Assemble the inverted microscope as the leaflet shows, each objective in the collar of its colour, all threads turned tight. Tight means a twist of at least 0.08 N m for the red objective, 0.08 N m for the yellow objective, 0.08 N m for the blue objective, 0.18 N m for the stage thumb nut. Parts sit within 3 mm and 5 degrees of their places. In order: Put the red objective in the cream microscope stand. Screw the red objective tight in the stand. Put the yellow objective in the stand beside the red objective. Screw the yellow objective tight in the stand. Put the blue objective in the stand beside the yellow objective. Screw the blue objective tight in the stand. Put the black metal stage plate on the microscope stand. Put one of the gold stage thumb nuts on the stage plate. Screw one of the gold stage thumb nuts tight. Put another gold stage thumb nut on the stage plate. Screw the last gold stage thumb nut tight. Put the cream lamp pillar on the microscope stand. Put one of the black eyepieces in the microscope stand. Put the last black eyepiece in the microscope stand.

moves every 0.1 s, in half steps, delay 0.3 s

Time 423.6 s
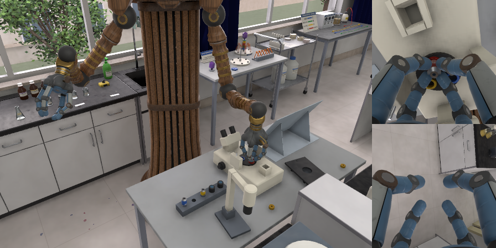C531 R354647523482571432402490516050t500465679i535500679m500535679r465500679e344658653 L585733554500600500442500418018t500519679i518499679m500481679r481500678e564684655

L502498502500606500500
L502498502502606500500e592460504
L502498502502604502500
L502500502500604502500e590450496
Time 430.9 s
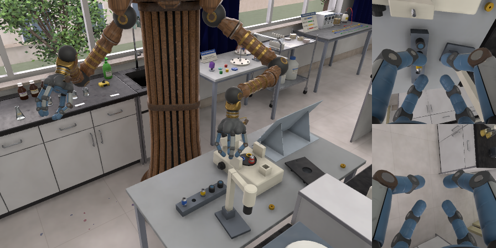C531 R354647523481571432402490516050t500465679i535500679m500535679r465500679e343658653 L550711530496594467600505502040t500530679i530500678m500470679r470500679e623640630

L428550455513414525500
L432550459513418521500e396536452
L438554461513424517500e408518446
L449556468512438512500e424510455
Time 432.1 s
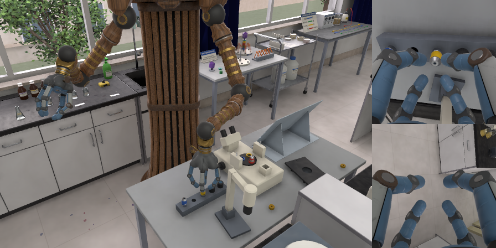C531 R354647523482571432402490516050t500465679i535500679m500535679r465500679e344659653 L519740509497598481518519596040t500530679i530500678m500470679r470500679e574668613

L502520502
L502532500
L500534500
L500526502500500502500t500496500i496500500m500504500r504500500
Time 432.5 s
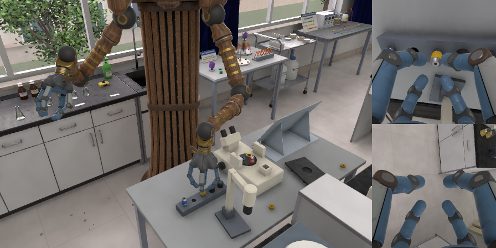C531 R354648523482571432402490516050t500465679i535500679m500535679r465500679e343659653 L519741509497598481518520596040t500530679i530500678m500470679r470500679e574668613

L502514504m500505500r505500500
L502504502500500500500t500496500i496500500m500505500r505500500
Lt500496500i496500500m500505500r505500500
Lt500496500i496500500m500505500r505500500
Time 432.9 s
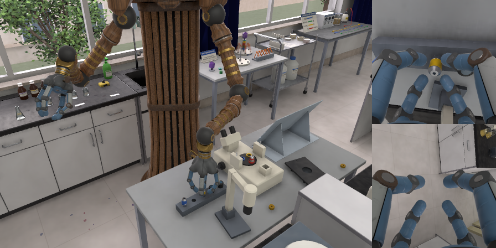C531 R354647523482571432402490516050t500465679i535500679m500535679r465500679e343659653 L519747509496598481518519596039t500529679i529500679m500471679r471500679e572668613

Lt500496500i495500500m500505500r505500500
Lt500496500i495500500m500506500r505500500
L502500502t500501500i495500500m500506500r506500500
L502486502t500501500i495500500m500501499r501500499
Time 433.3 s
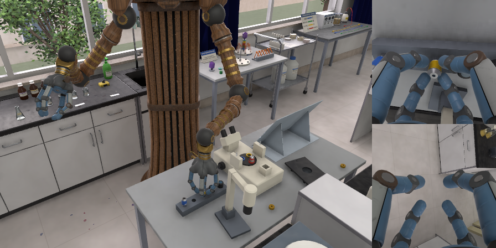C531 R354647523482571432402490516050t500465679i535500679m500535679r465500679e343659653 L519748509497598481518519596025t500523679i524500679m500478679r478500679e572668613

L502460502t500497499i497500499m500505498r504500498
L512432508502492502500t500491497i491500495m500511494r511500494e518492497
L525416523504480502500t500488494i485500491m501516491r517500491e522496507
L542416540506462502500t500487493i482500489m500518489r519501489e515506525
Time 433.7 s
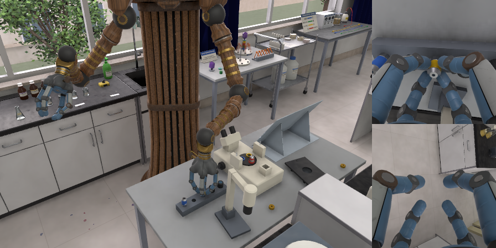C531 R354647523482571432402490516050t500465679i535500679m500535679r465500679e344659653 L519747509497598481518519596022t500523679i520500680m500481680r480500680e572668613

L560426554508446502500i483500490m500518490e506518540
L572434563510436502500e500524548
L577438567510430502500e492524550
L579440569508428500500e488522546
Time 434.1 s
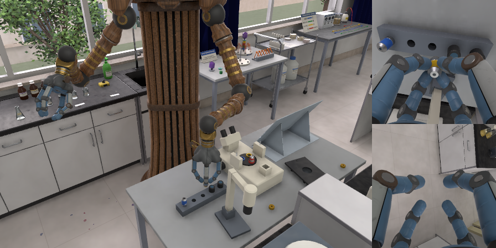C531 R354647523482571432402490516050t500465679i535500679m500535679r465500679e344659653 L525729514498599483498517599018t500521679i519500678m500483678r481500679e576670620

L579442569508430498500e486520541
L570450563508438498500e487514529
L552462546506452498500e495506516
L541468534504464498500e542486500
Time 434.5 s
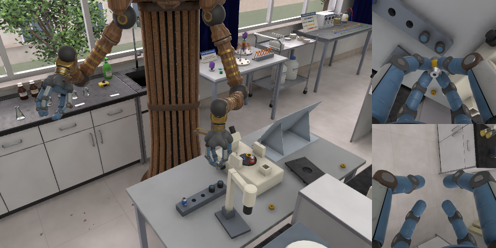C531 R354647523482571432402490516050t500465679i535500679m500535679r465500679e344659653 L542715529503599488449512585018t500521679i519500678m500483678r482500679e573677632

L537472532504468496500e590464492
L545474538504464496500e610450494
L558474550504450498500e616442507
L573476565504436498500t500487493m500516491r518500490e615438523
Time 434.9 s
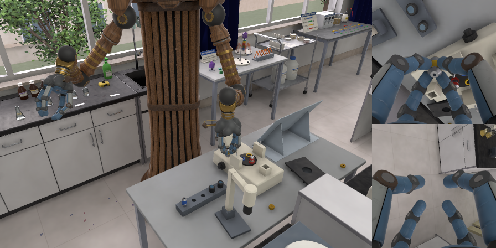C531 R354648523482571432402490516050t500465679i535500679m500535679r465500679e344659653 L551707537506599492425510566018t500521679i519500678m500483678r482500679e575677635

L581502571502428496500e600446542
L581532571502426494500e582454555
L577554569502430494500e572454557
L570564563500436494500e568450551
